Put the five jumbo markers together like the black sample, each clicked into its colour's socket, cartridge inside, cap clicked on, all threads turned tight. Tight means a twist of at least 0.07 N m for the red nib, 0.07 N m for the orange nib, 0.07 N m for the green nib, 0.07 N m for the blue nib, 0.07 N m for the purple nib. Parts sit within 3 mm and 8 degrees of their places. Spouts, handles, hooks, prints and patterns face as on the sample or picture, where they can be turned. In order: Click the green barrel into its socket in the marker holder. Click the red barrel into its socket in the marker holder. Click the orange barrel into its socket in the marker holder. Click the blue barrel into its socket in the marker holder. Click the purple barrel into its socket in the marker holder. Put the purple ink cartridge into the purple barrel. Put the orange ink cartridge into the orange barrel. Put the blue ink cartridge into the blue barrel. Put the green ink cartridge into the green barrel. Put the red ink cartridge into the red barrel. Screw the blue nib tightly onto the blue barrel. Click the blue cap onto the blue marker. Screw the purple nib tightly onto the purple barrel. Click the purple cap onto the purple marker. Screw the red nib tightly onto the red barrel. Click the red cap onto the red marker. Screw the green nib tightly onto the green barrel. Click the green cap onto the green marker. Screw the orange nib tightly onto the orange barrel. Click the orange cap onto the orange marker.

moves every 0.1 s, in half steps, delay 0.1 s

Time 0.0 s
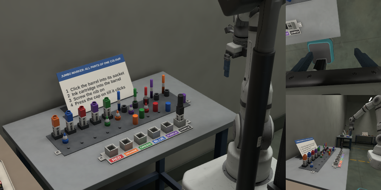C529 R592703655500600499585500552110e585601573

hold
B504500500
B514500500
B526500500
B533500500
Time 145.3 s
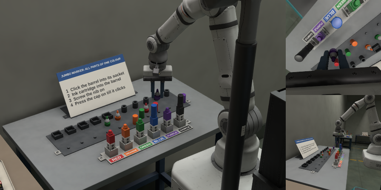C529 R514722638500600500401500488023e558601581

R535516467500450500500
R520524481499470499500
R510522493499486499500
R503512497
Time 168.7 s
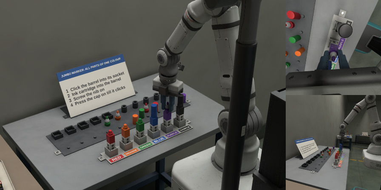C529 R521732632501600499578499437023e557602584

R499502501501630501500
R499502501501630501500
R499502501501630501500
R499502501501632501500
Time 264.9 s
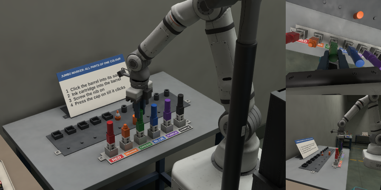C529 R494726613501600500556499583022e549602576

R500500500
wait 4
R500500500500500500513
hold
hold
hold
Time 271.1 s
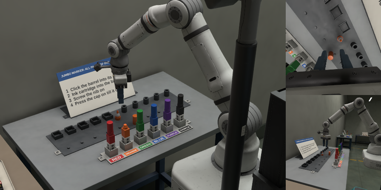C529 R473732650501600500482501598034e529619600

R491546516501490501500
R497532506
R499516501
R500506500500500500500
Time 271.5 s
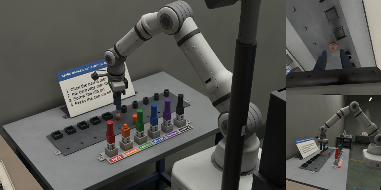C529 R470743655501600500471500596034e523626606

hold
hold
R500516500500506500500
R499532499500512500500
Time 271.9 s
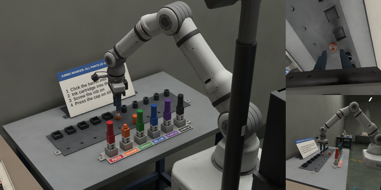C529 R470744655501600500471500596034e523626606

R499548499500510500500
R500550500
R501544501
R500530500
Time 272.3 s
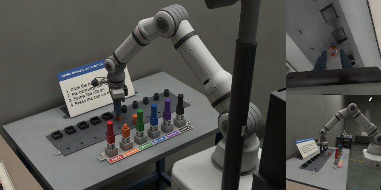C529 R470753655501600500477500597034e520631609

R500514500
R501504499
hold
R500500500500500500482
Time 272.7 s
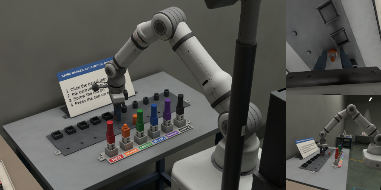C529 R470756655501600500476500597034e519632610

hold
hold
hold
hold
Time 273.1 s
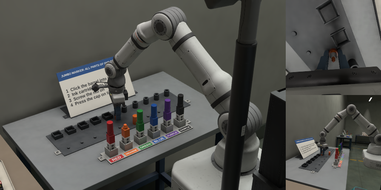C529 R470756655501600500476500597023e519632610

hold
R501474496500496500500
R504446487500486500504
R507422466500460500500
R510420447500434500500
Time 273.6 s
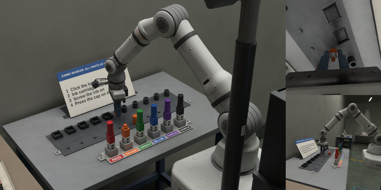C529 R470749653501600500470500595023e521629608

R513428436500420500500
R514438431499416499500
R514446431499416499500
R514450431499414499500
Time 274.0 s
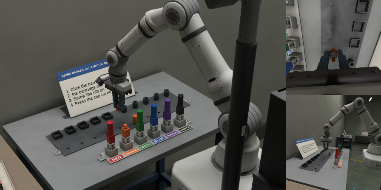C529 R473735641501600500425500566023e528618597

R514454431500414500500
R513456433500414500500
R513460433500416500500
R513462433500414500500
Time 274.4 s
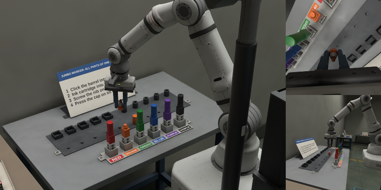C529 R475726627500600500401500512023e535610587

R514466431500414500500
R514472431499414499500
R514484431499416499500
R513496436499418499500
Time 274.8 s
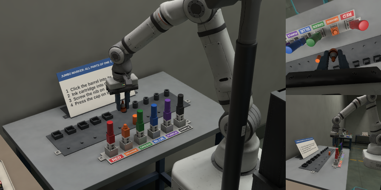C529 R478719612501600500414501448023e543604576

R510514447500432500500
R508530461500450500500
R503534479500472500500
R502528491500488500500
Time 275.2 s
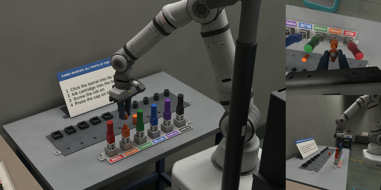C529 R480724604501600501439501421023e543603573

R501516499
hold
hold
R500498500
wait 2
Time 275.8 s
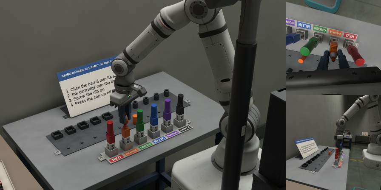C529 R480726603501600501440501420023e542604574

R499510499
R499518499
R500522500
R500518500
R501516499
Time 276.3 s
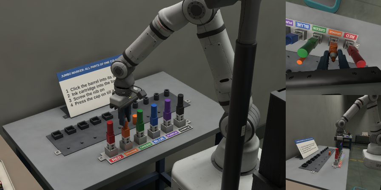C529 R480729603501600501440501420023e540604575

R501512499
hold
hold
hold
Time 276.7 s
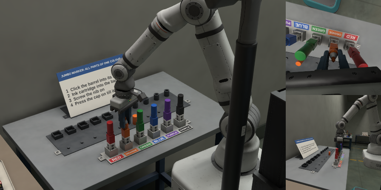C529 R480731603500600501440501420023e539605575

R500504500500546500500
R500504500500592500500
R500504500499620501500
R500504500499622501500
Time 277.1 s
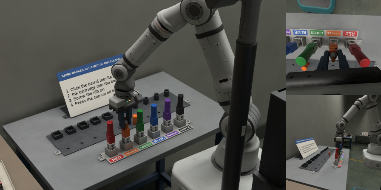C529 R480731603501600501414501449023e539605575

R500504500499622501500
R500504500499622499500
R499504501499624499500
R499504501500624500500
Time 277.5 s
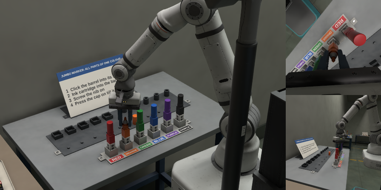C529 R480731603501600500404501529023e539605575

R500504500500624500500
R500504500499624501500
R500504500499624501500
R500504500500622500500
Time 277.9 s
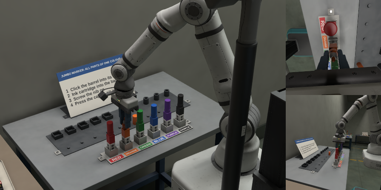C529 R480731603501600500449500586023e539605575

R500504500500622500500
R500504500500622500500
R500504500500624500500
R500504500500624500500
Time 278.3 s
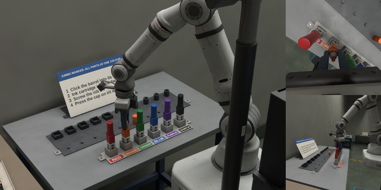C529 R480731603501600500540499592023e539605575

R500504500499624501500
R500504500499622501500
R499504499500622500500
R499504499500624500500
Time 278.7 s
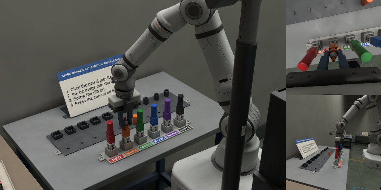C529 R480731603501600500595499532023e539605575

R499504499499624501500
R500504500500624503500
R500504500500622503500
R499504499500622500500
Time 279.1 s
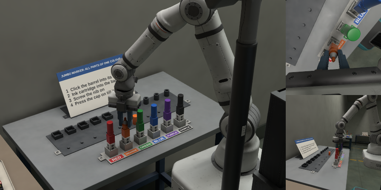C529 R480731603501600500587499450023e539605575

R497504500500624500500
R497504500500624500500
R499504501501624501500
R499504501501616501500
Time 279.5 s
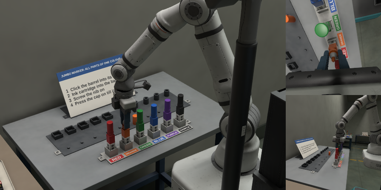C529 R480731603501600500531500405023e539605576

R500504500501576501500
R499504501501532501500
hold
R499504501500502500500
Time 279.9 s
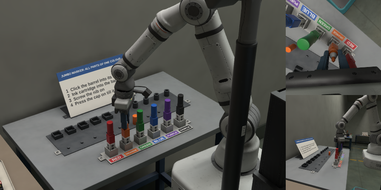C529 R480731603501600500477500403023e539605575

hold
hold
R500500500
hold
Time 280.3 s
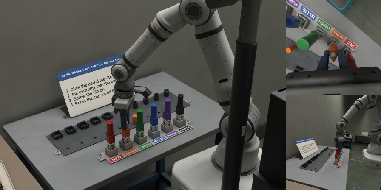C529 R480731603501600500476500403023e539605575

hold
hold
R500500500500500500510
R500500500500500500507
hold
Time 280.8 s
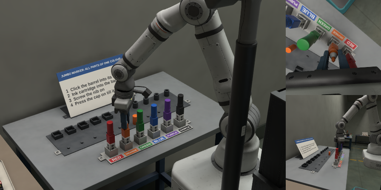C529 R480731603501600500476500403033e539605575

hold
R500500500500482500500
R499500501500436500500
R499498501500394500500
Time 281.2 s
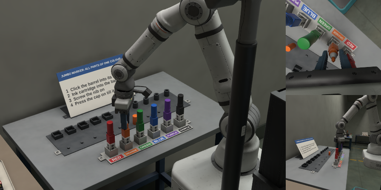C529 R480731603501600500493500400030e539605575

R500498500500374500500
R501498499500370500500
R501500499500370500500
R500500500500370500500
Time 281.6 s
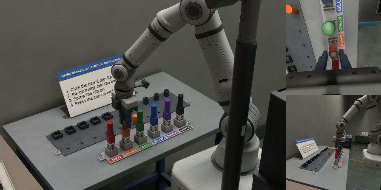C529 R480731603501600500573500431030e539605575

R500500500500370500500
R500500500500370500500
R500500500500370500500
R500500500500370500500
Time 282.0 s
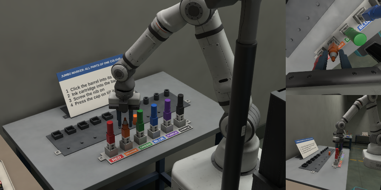C529 R480731603500600500600500503030e539605575

R500500500500370500500
R500500500500370500500
R500500500501370499500
R500500500501370499500
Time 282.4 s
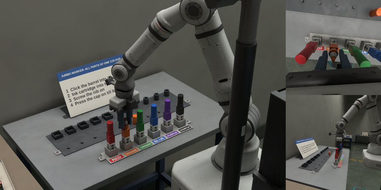C529 R480731603500600500560500580030e539605575

R500500500500370500500
R500500500500370500500
R500500500500370500500
R500498500500370500500
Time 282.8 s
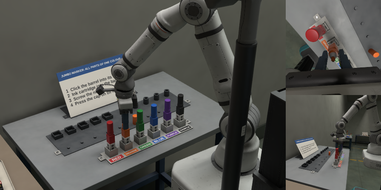C529 R480731603501600500464500593030e539605575

R500498500500370500500
R500500500500370500500
R500500500500370500500
R500500500500390500486
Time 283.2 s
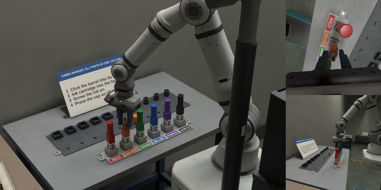C529 R480731603501600500405501530030e539605576

R501500501500434500500
hold
R500500500
R500500500500520500500
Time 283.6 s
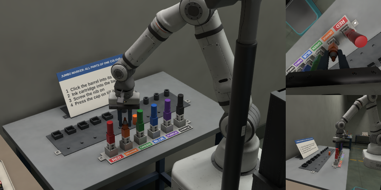C529 R480731603501600500400501502023e539605576

R500500500500566500500
R500502500500606500500
R500502500500626500500
R500502500500630500500
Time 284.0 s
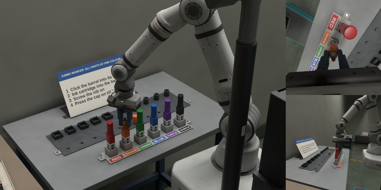C529 R480731603501600500419500559023e539605576

R500502500500630500500
R500502500500630500500
R500502500500630500500
R499502499500630500500
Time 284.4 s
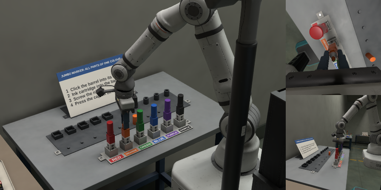C529 R480731603501600500495500600023e539605575

R499502499499630501500
R499502499499630501500
R500502500499630501500
R500502500499630501500
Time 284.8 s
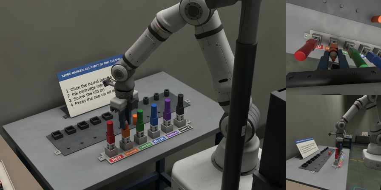C529 R480731603501600500567499574023e539605575

R499502499499632501500
R499502499500632500500
R499502499500630500500
R499502499500630503500
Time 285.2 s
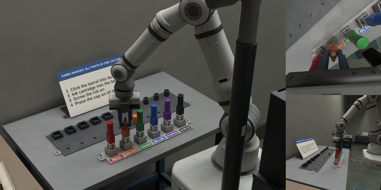C529 R480731603502600500598498482023e538605576

R500502500500630503500
R499502501500630503500
R499502501501630501500
R497502500501630501500
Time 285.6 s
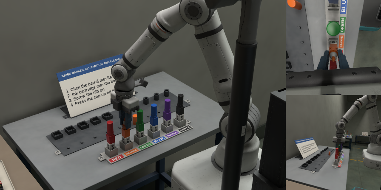C529 R480731603501600500547499412023e539605576

R497502500501630501500
R499502501501612501500
R499502501501566501500
R499502501501524501500
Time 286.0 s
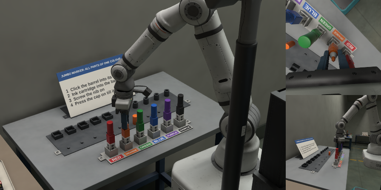C529 R480731603501600500477500403023e538605576

hold
hold
R500502500500498500510
R500502500500498500507
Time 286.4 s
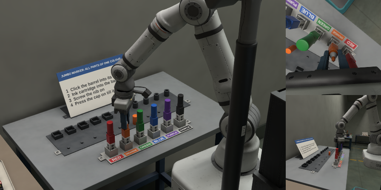C529 R480731603501600500475500403025e538605576

hold
R500500500501500501500
R500498500501482501500
R500498500500436500500
